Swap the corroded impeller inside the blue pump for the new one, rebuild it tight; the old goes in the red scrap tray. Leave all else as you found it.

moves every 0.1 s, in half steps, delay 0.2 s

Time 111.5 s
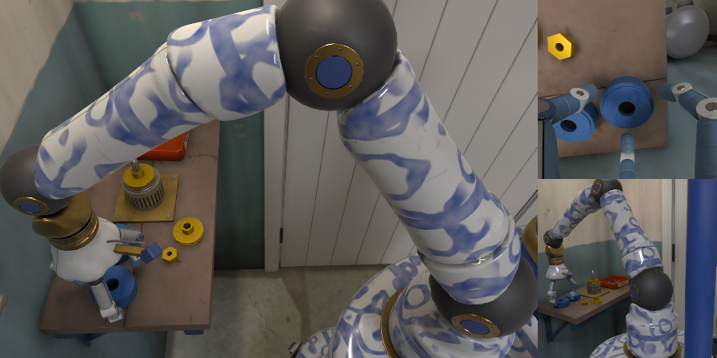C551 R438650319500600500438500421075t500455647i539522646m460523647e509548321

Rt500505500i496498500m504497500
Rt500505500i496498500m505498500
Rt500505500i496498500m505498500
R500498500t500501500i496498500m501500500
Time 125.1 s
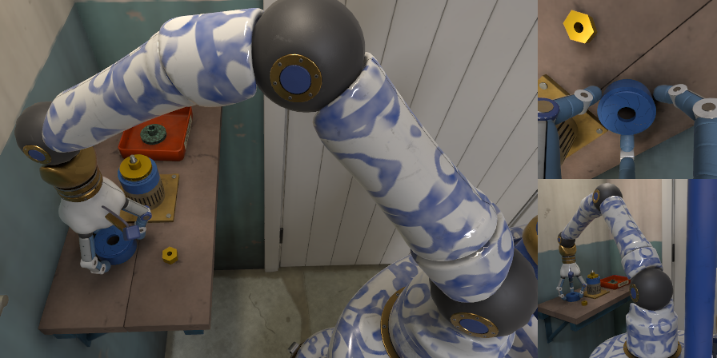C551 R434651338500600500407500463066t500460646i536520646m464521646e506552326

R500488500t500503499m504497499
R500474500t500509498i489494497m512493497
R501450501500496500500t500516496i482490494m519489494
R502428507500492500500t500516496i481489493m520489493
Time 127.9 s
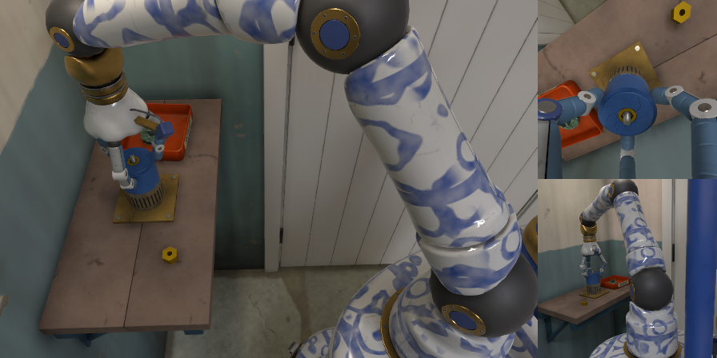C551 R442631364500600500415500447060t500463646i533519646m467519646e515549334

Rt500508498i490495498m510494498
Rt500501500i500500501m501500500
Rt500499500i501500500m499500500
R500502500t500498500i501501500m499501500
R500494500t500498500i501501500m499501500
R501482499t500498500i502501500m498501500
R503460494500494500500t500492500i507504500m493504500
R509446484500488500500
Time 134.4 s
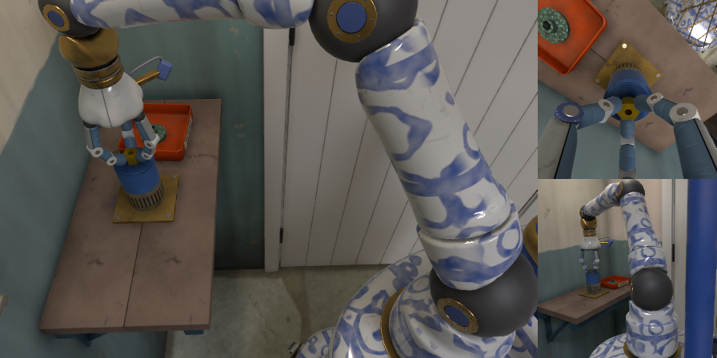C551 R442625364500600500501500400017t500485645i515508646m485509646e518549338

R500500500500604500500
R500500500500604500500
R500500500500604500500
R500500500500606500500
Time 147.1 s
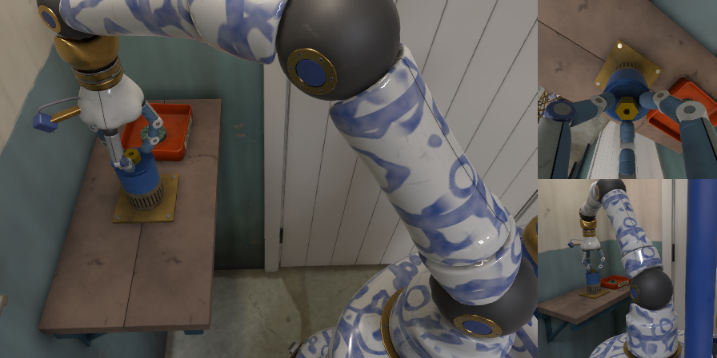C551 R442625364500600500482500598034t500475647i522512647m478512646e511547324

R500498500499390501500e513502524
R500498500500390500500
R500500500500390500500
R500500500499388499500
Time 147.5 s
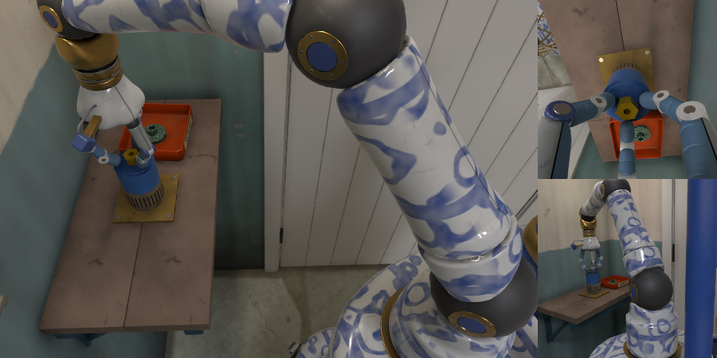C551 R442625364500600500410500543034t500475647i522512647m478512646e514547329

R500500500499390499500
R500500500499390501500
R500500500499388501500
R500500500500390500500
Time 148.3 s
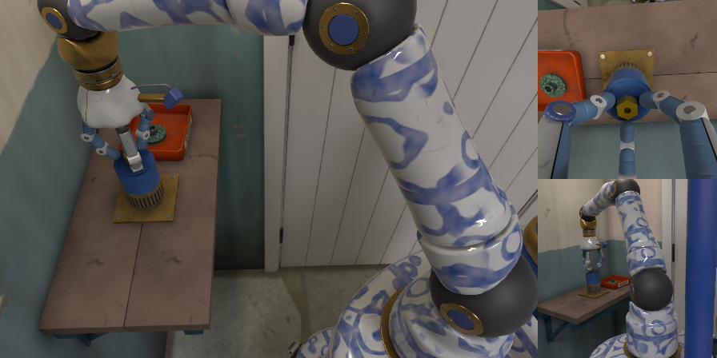C551 R442625364499600500457500410034t500475647i521512647m478512646e517548335

R500498500500390500500
R500500500500390500500
R500500500499388501500
R501500499499396501500
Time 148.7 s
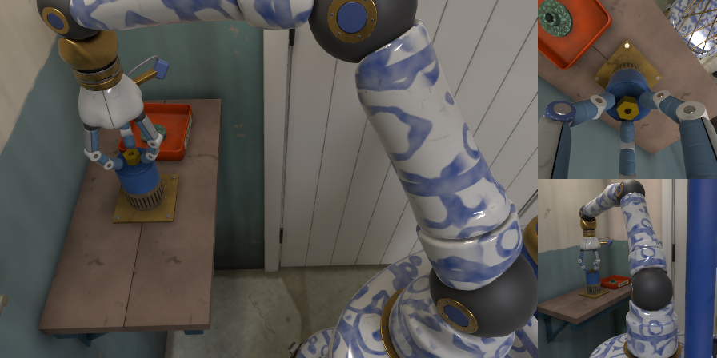C551 R442625364500600500547500412034t500475647i521512647m478512646e519550341

R500500500500434500500
hold
hold
hold
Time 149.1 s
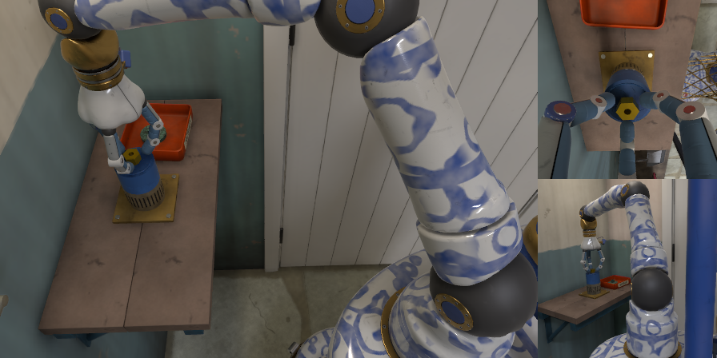C551 R442625364500600500589500454034t500475647i521512647m478512646e520551344

R501498501t500504500i497498500m502499501
Rt500509500i492496500m507496501
Rt500512500i489494500m510494500
R501500499t500506500i495497500m507496500
Rt500502499i498499499m502499499
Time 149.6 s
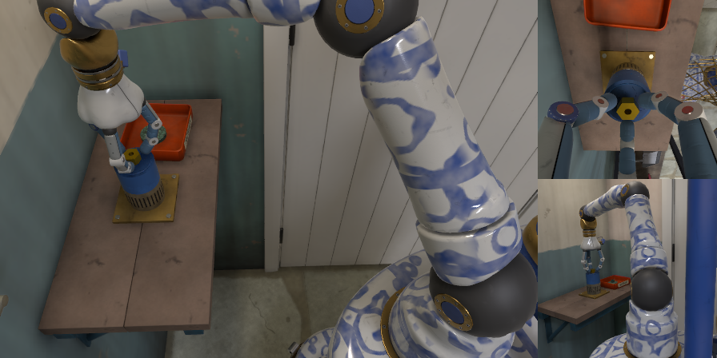C551 R442625364500600500589500454024t500481647i517510647m482510647e520551344

R500502500500508500500t500509495i489494493m511494494
R500502500500548500500t500517491i480489487m519489488
R500500500500588500500t500521488i475486483m525486483
R501498499500608500500t500520489m524486484
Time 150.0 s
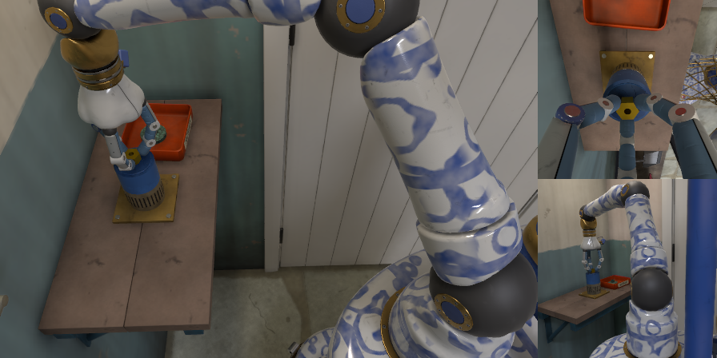C551 R442625364500600500587500452019t500483647i515508647m484509647e520551344

R501498499500610500500
R501498499500610500500
R500498500500610500500
R499498499501610499500
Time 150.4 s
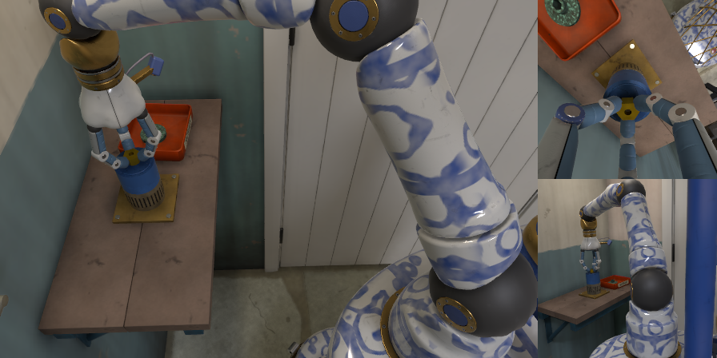C551 R442626364500600500522500402017t500484646i515508646m485509646e518549338

R499498499501610499500
R499498499500612500500e495496487
R500498500501610501500m522485485
R500498500501610501500
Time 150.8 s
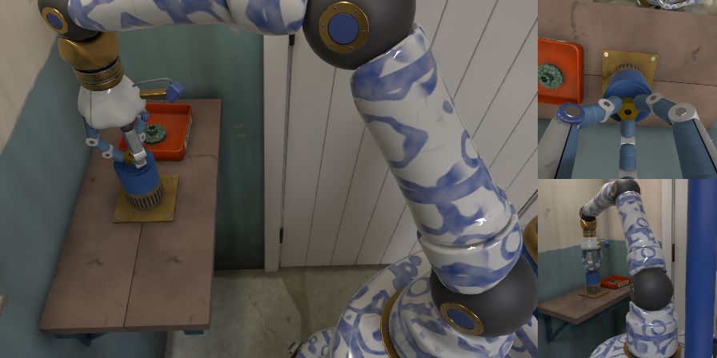C551 R442626364500600500442500419017t500484646i515508646m486509646e516548334

R499498499500612500500
R500498500500610500500
R499498501501610499500
R499496501501612499500
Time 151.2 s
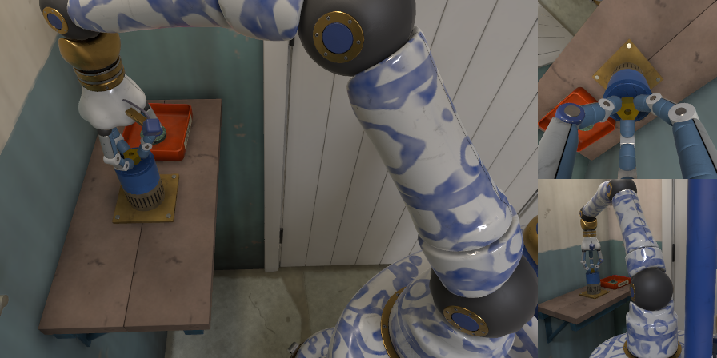C551 R442626364500600500402499478017t500484646i515508646m485509646e515547331

R499496501501610501500
R500496500501610501500
R500496500500612500500
R499496501501610499500
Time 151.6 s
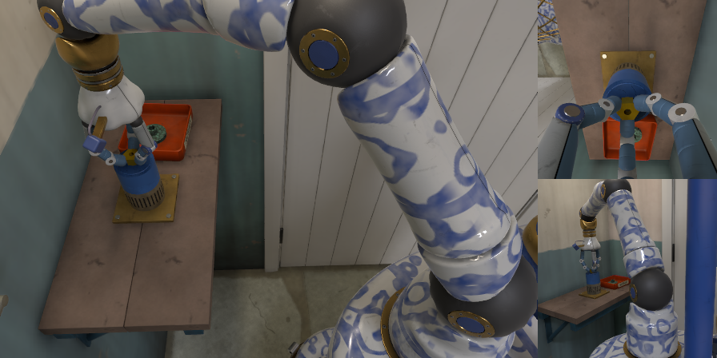C551 R442626364500600500425500566017t500484646i515508646m485508646e513547326

R501496501503610500500
R501496501501610501500e497500489
R501496501500610500500
R501496501501610499500
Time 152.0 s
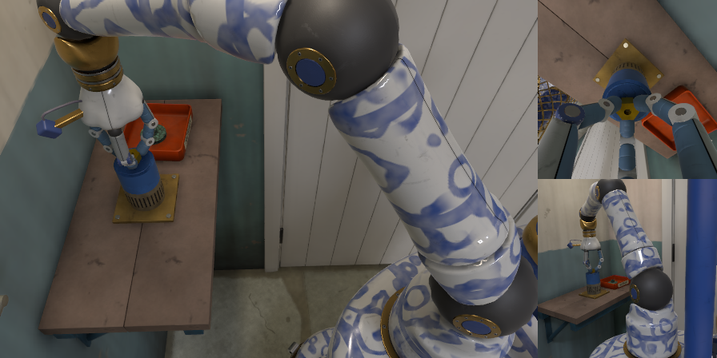C551 R442626364500600500498500600017t500484646i515508646m485508646e511547323

R501496501501612499500
R501496501500610500500
R501496501500612500500
R503496500501610499500
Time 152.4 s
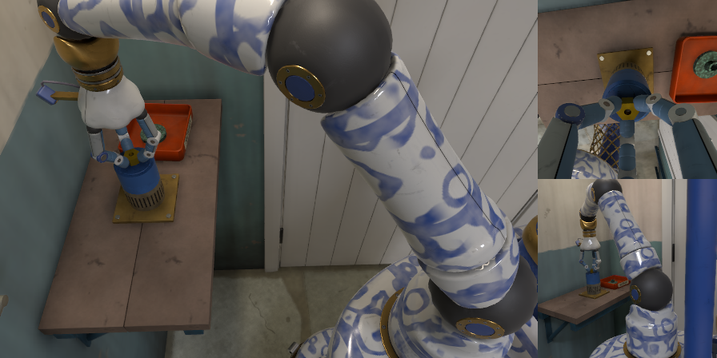C551 R442626364500600499573501568017t500484646i515508646m485508646e508548320

R503496500501610499500
R503496500501612499500
R501496499501602499500
R501496499501562499500
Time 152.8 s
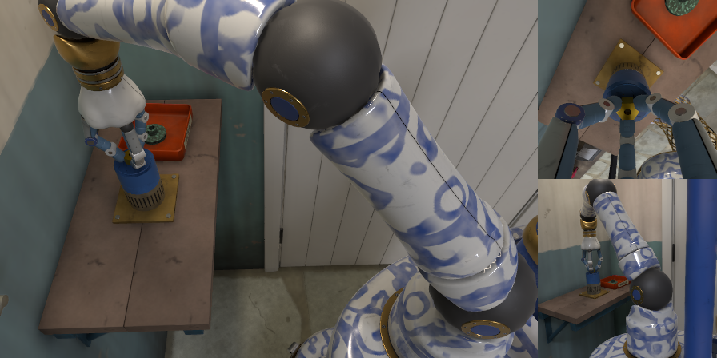C551 R442626364500600499600500491017t500484647i514508646m485508647e506549316

R501496499500522500500
R501496499500504500500
hold
Rt500515492i481491489m517488489
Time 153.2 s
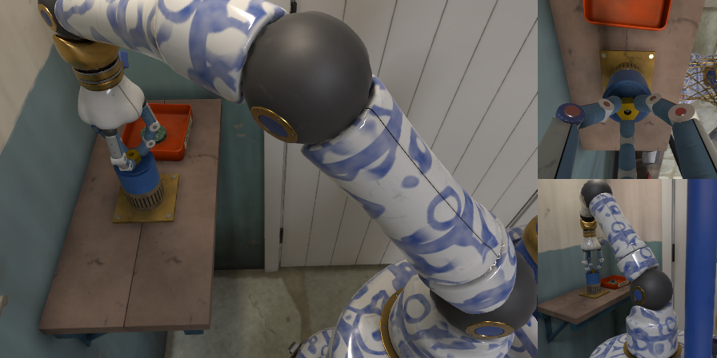C551 R442626364500600500589500454017t500484646i514508646m485508647e505550314

Rt500505498i493497497m506496497
R501496499500498500500t500499500i501500500m499500500
Rt500499500i501501500m499501500
R500498500500490500500t500499500i501501500m499501500
R500500500500452500500t500499499i501501499m498501499e509494514
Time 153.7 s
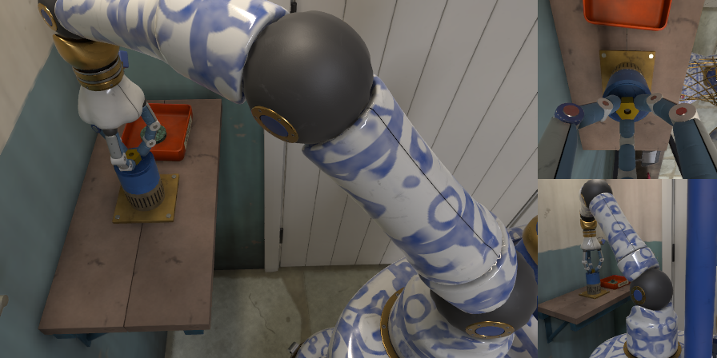C551 R442626364500600500589500455021t500482647i516509647m483509647e505550314

R500500500500412500500t500495499i504502499m496503499
R501500501499394501500t500492499i506503499m495503500
R500500500499390501500t500494500i505503500
R500500500500390500500t500498500i502502500
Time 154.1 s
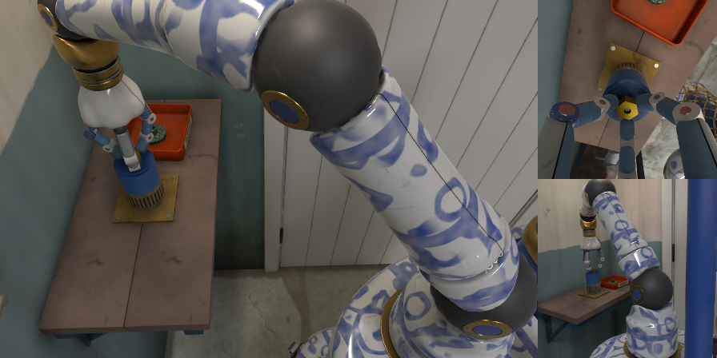C551 R442626364500600500600500508030t500477646i520511646m480511646e507548317

R500500500500390500500
R500500500499390499500
R500500500499388499500
R500500500499390501500
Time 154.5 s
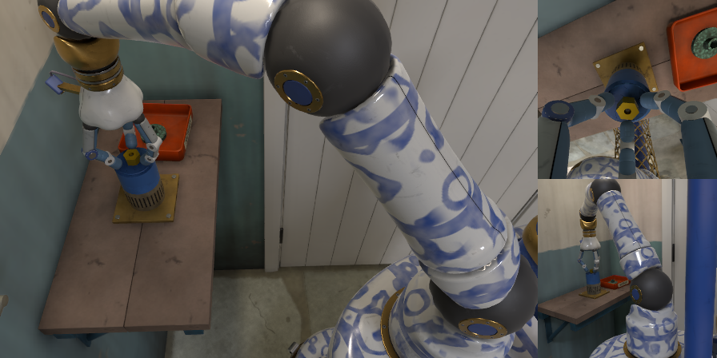C551 R442626364500600500569500573035t500475646i522513646m478512647e509548320

R500498500499390501500
R500498500500388500500
R500500500500390500500
R500500500497388500500
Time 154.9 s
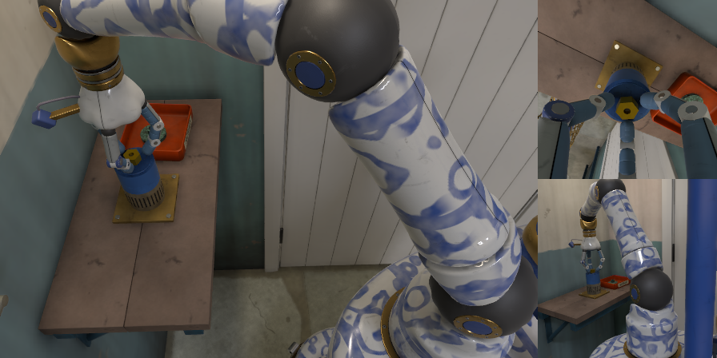C551 R442626364500600500482500598035t500475646i522513646m478512647e511547324

R500500500499390499500
R500500500500388500500
R500498500499390501500e512500522
R501498501499392499500
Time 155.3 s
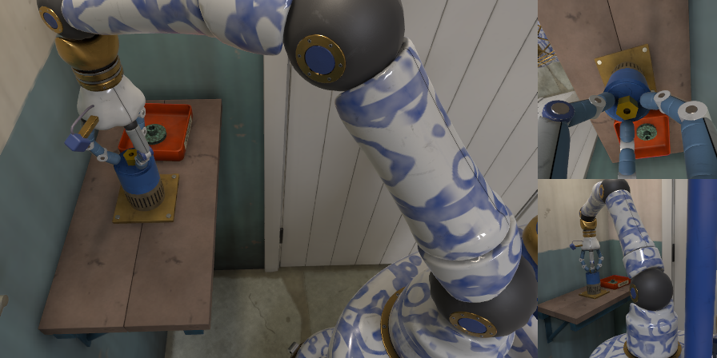C551 R442626364500600500420500560035t500475646i522513646m478512647e513547327

R500500500499390499500
R499500499500390500500
R500500500499388501500
R500500500497390500500
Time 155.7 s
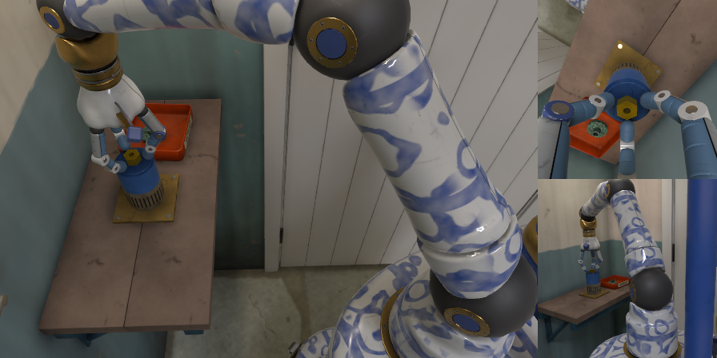C551 R442626364500600500402500482035t500475646i522513646m478512647e515548331

R500500500500388500500
R500500500500388500500
R501500499500390500500
R500500500500390500500e511506524
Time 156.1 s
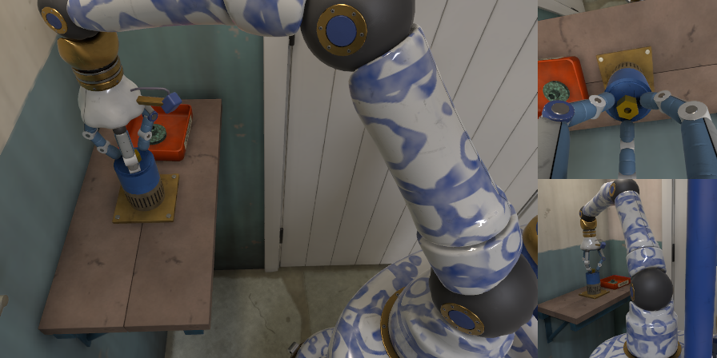C551 R442625364500600500457500410035t500475646i522513646m478512647e517548335

R500500500500388500500
R501500501499388499500
R500500500499390499500
R500498500499390501500
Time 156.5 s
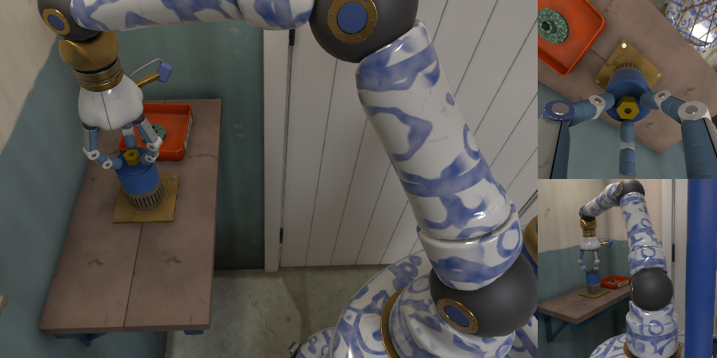C551 R442626364500600500529500404035t500475646i522513646m478512647e518549339

R500498500499398501500
R500500500500436500500
R500502500500476500500
R500500500
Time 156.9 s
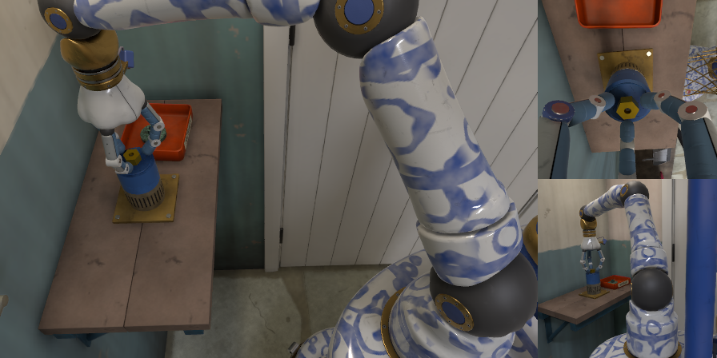C551 R442625364500600500587500450035t500475646i522513646m478512647e520551343

hold
Rt500502500i499499500m502499500
R500500500500502500500t500508500i494496500m507496500
Rt500511500i491494500m511494500
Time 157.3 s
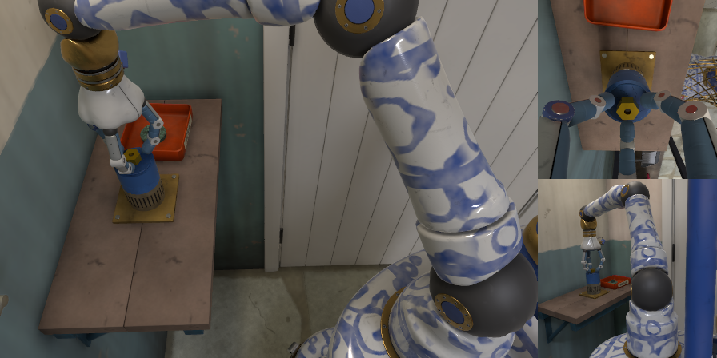C551 R442626364500600500589500454035t500475646i522513646m478512647e520551344

Rt500510500i490494500
Rt500501499i497499499m504498498
Rt500507495i490495493m511493492
R500502500500508500500t500513492i484491488m518489487
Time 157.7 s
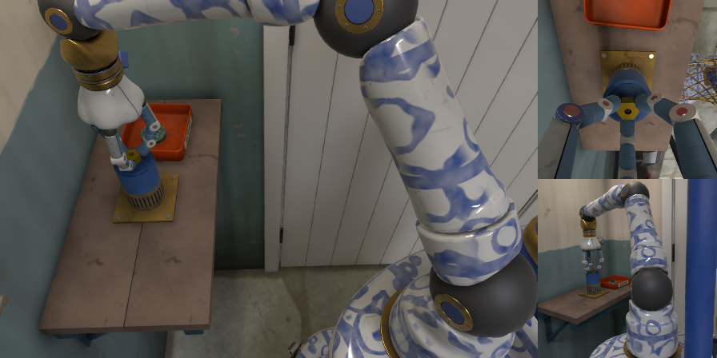C551 R442625364500600500589500454020t500483647i516509647m484509648e520551344

R500500500500548500500t500511494i486492491m516491490
R500498500500588500500
R500496500501606499500t500511495i485492492m516490491
R500496500501610499500t500513494i482491490m518488489
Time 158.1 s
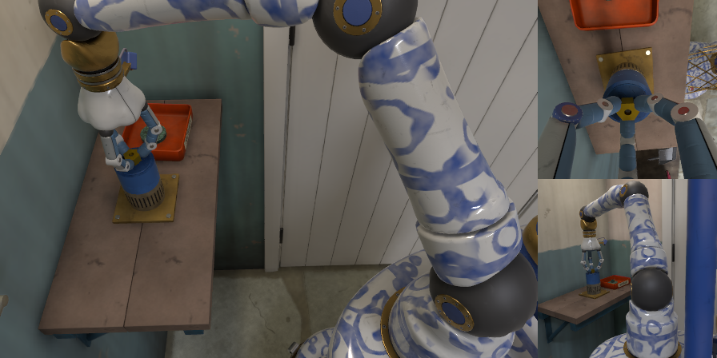C551 R442626364500600499575500434018t500484645i515508645m485509646e520551343

R500496500501612501500t500515492i480490488m520487487
R500496500501612501500t500516492i479489487m521486486
R500496500500610500500e494496486
R500496500501612499500i479490487
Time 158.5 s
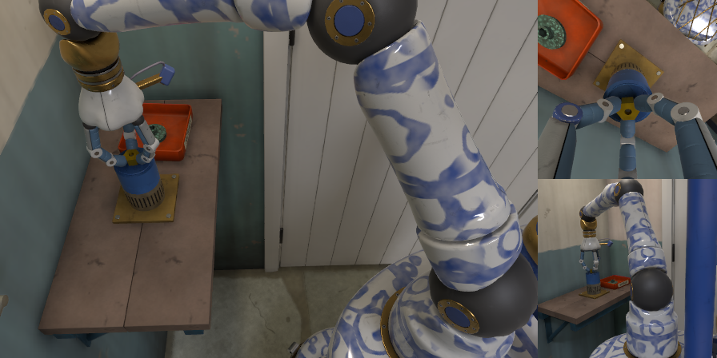C551 R442626364499600500502500400018t500484645i515508645m486509646e518549338

R500496500501610499500
R500496500500612500500
R500496500501610501500
R500496500501610501500
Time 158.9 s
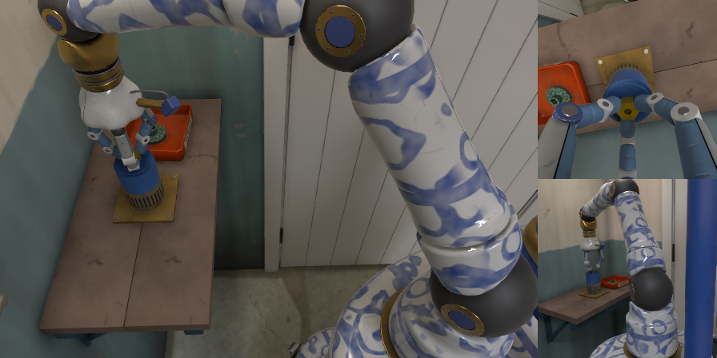C551 R442626364500600500427500432017t500484645i516508645m486508646e516548334

R500496500500610500500
R500496500500612500500
R500496500500612500500
R500496500500610500500
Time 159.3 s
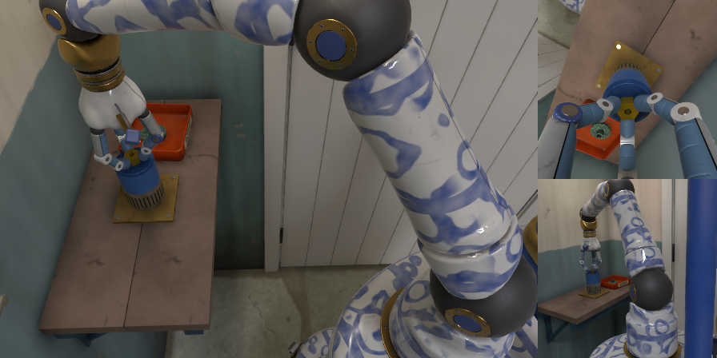C551 R442626364500600500402500519017t500484646i515508645m486508646e514547329

R500496500501610499500e494500489
R500496500503610500500
R500496500501610501500
R500496500501612501500
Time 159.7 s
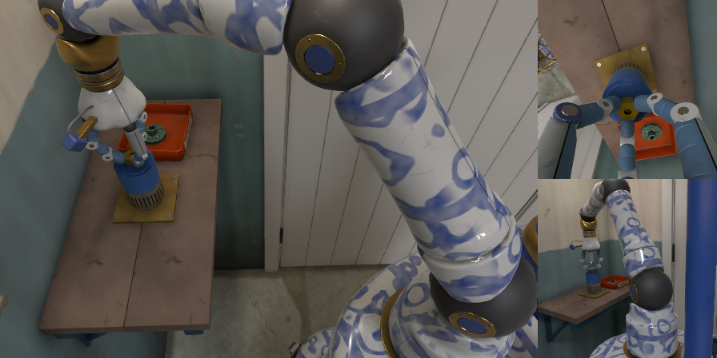C551 R442626364500600500448500586017t500484646i515508645m486508646e512547326

R500496500500610500500
R500496500500610500500
R500496500501610499500
R500496500501612499500
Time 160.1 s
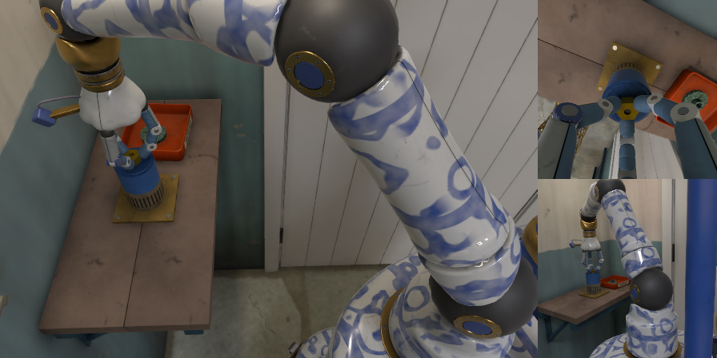C551 R442626364500600499529501596017t500484646i515508645m485508646e510547322

R500496500503610500500
R501496501503612500500
R501496501500612500500
R501494501500610500500t500516491m520486486
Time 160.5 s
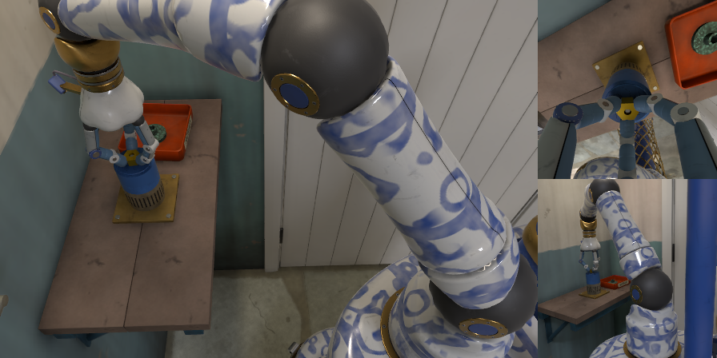C551 R442626364500600500591500542017t500484646i515508645m485508646e508548318

R500494500501610499500e493504487
R500496500501604499500
R501494501500564500500
R501494499500524500500
